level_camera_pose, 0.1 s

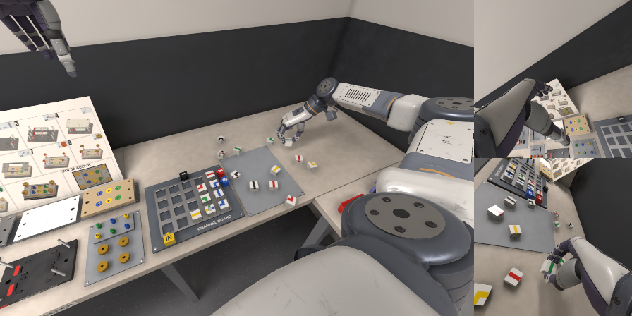R 206 502 594, 0 100 0, -100 0 4, 24, tips 15 27 125, 23 67 125, 6 67 125, -10 40 60, -21 40 55. L -325 135 394, 0 100 0, 61 0 -79, 96, tips 15 12 123, 21 -106 124, 4 -106 125, -13 -107 122, -28 -104 102. Base. Camera 1430, 0 71 70, 100 0 0
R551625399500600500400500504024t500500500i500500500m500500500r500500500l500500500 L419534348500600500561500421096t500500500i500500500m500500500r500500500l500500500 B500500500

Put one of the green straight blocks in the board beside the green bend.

R541623390500600500400500499010t501507498i500497499m500497499l500500499
